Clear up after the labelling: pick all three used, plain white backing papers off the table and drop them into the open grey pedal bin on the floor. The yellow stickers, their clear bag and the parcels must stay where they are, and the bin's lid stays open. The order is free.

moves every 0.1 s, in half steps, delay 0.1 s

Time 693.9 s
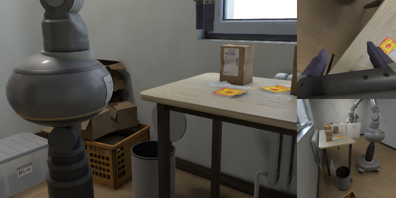C515 R541515496500600500494500600094e474406505

hold
R503506515501496498500
R510514537502492496500
R521526572503486495500
R530538602504480493500
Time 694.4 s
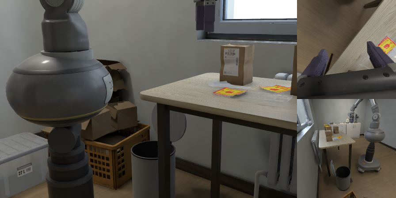C515 R542517499501600501492500600094e474406505

R536546623505474491500
R540552634506470489500
R540552637507470488500
R541554640507470488500
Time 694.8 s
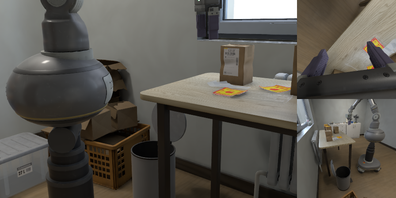C515 R547524517505600503478498598094e480409510

R540554641507470488500
R540554641507470488500
R540552641507470488500
R540552641507470488500
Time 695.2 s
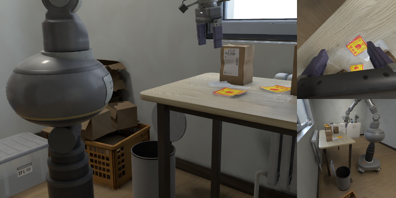C515 R554533540510599507462497593094e488415517

R542552642508470486500
R541552640508470486500
R541554640508470486500
R541556640508468486500
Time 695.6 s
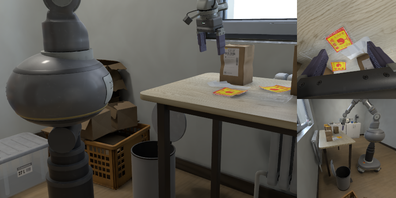C515 R560541562515598513447497585094e496424526

R541566635507468488500
R542576626508468486500
R539582607507470488500
R532582580506476489500
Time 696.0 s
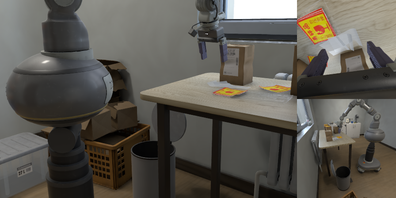C515 R567552583518596519433498574094e504436536

R524564549505482491500
R512540524
hold
R502504501
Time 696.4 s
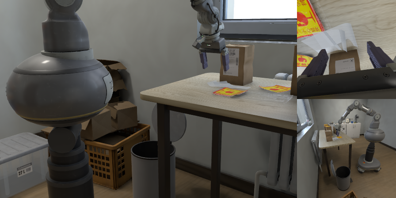C515 R570561591520595523426500568094e509447541

hold
hold
R510522503500494500500
R518546505500486500500
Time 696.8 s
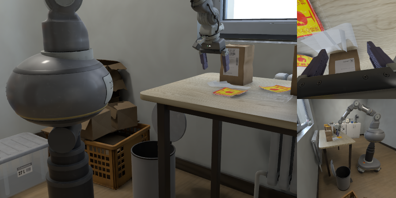C515 R571562591521595523426500567094e509448541

R525570509500482500500
R527576510500482500500
R521570511
R517560511
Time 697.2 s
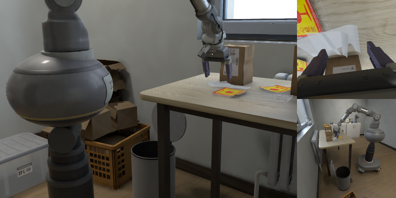C515 R574572593518595525420500560094e514457540

R510544510
R506528506501498498460
R503516504501498498460
R502508501501500498460
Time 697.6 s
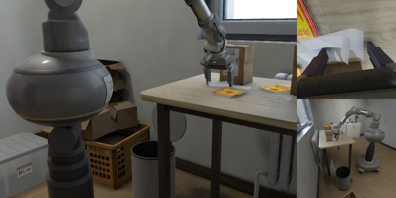C515 R576579594518595525419500559094e516466541

R500504500500500500460
R500502500500500500460
R500500500500500500460
R500500500500500500470
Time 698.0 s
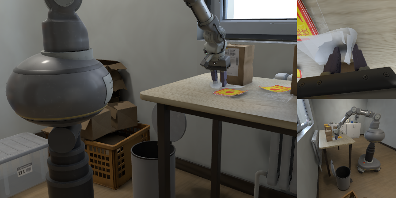C515 R576580594518595525419500559019e516467542

hold
hold
R500506500
hold
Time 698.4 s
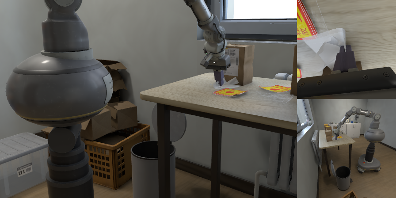C515 R576579595518595525419500559002e516467542

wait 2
R496490495
R490472493
R482446488
R475420487
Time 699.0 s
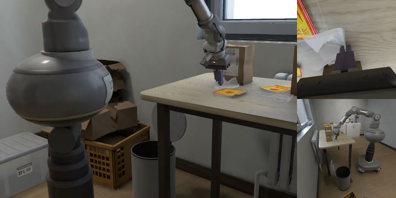C515 R576578594518595525419500559002e516465541

R469404486
R467398485
R470408484
R475426487
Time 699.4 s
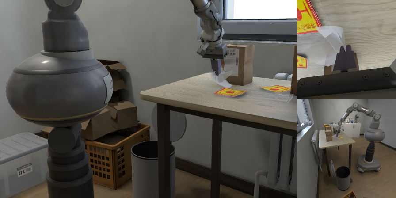C515 R572565592519595525419500559002e512452538

R484452492
hold
hold
hold
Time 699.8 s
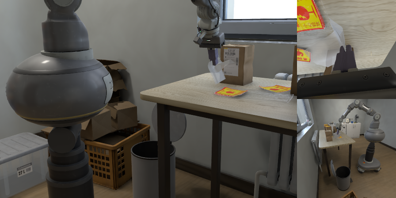C515 R568556590518595525419500559002e509444536

hold
hold
R480500517
R460500537
R430498564
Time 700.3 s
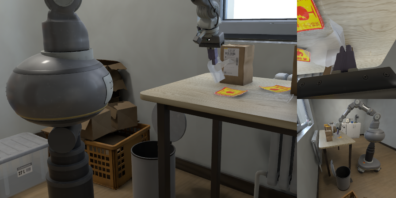C515 R567555591518595525419500559002e508443536

R409498585
R395498596
R389498602
R387500603
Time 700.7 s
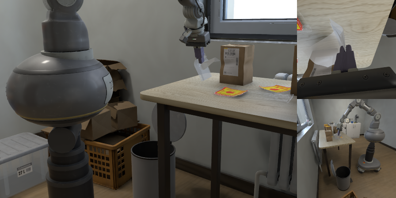C515 R553555604518595525419500559002e502440546

R388498604
R387500603
R388500604
R388504604
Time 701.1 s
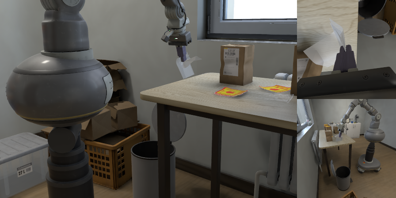C515 R536555621518595525419500559002e491437560

R388508604
R388518604
R392528601
R396544599
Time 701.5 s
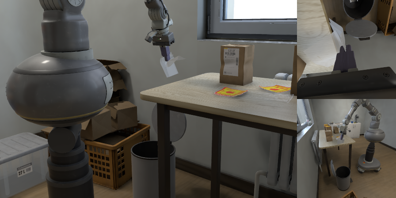C515 R518557637518595525419500559002e479438572

R400560594
R408582587
R419598579
R433616566
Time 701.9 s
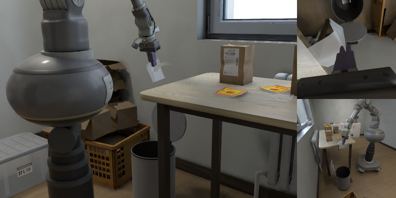C515 R503567652518595525419500559002e468447585

R448628556
R462638541
R473644533
R484648521
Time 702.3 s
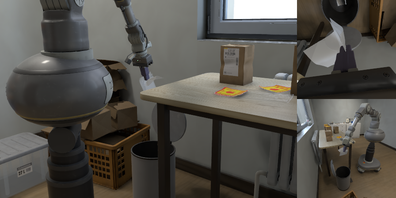C515 R494587661518595524419500559002e461465595

R492650514
R501652507
R504652505
R505652503
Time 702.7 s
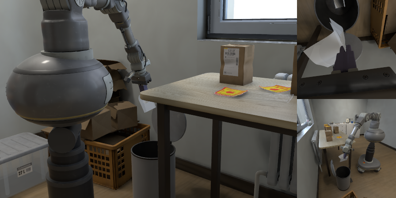C515 R493611664518595524419500559002e460489598

R506648506
R505626503
R504598500
R504558497
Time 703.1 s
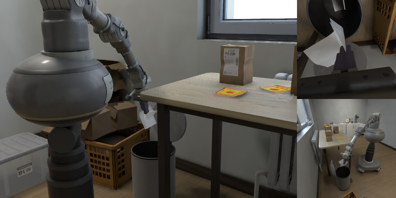C515 R493633665518595524419500559002e460518593

hold
hold
hold
hold
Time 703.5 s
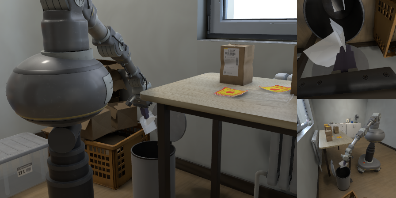C515 R493639665518595525419500559002e459533586

hold
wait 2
R500508500e500516496
R500520500e500530496
R500540500e497564485
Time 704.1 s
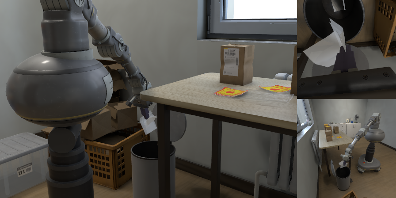C515 R493639665518595525419500559002e459533586

R500558500e495584479
R500568500e496588482
R502568501e497578489
R501566503e500568496
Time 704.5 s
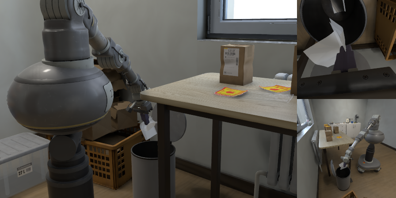C515 R493648664518595525419500559002e459544583

R501562503e501562498
R501562503e500562500
R501562503e500562500
R501560503e500560500
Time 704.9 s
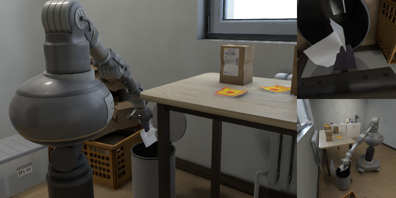C515 R493658665518595526419500559002e458555583

R501550503e505528521
R499534502e505510521
Re505496516
hold
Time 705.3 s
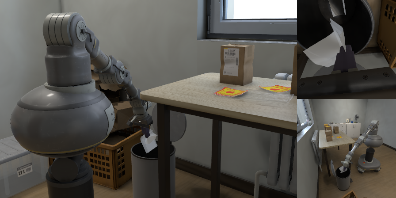C515 R493666665518595525419500559002e459561585

R501500498
hold
hold
hold
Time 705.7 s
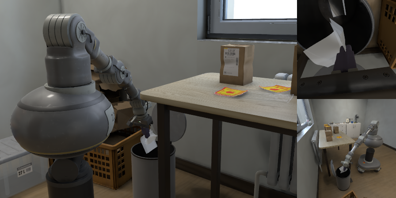C515 R493666665518595525419500559002e459561585

R500498500500500500540
R500494500500500500540
R500486500500500500540
R499474497497500501540
R495450493492500507540
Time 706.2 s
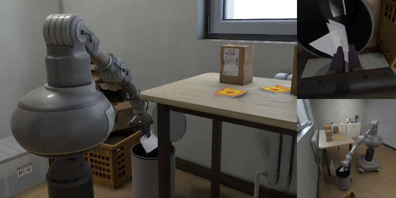C515 R493665665518595525419500559025e460559587

R491424484482500513540
R486396475471500521540
R483378468465500524540
R483382468466500525540
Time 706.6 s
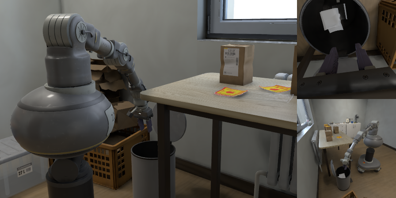C515 R492654662512598516419500559054e463543593

R487398473470500523529
R491434482
R494464490488500510500
hold
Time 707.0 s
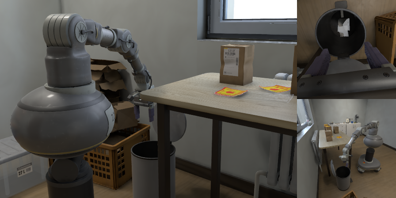C515 R490639659501600502419500559093e467529595

hold
hold
hold
hold
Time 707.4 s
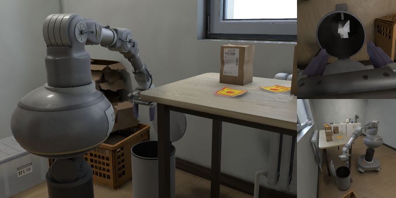C515 R490638658500600500419500559094e467528595

R500500500
hold
hold
hold
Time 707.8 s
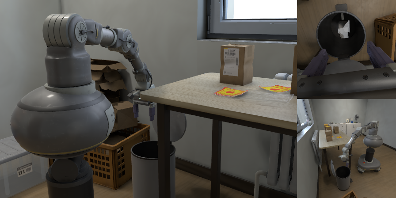C515 R490638658500600500419500559094e467528594

hold
hold
hold
hold
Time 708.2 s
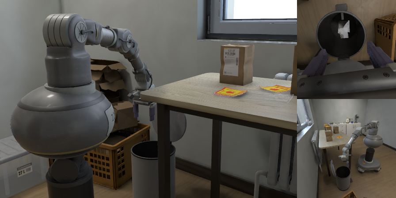C515 R490638658500600500419500559094e467528594

done
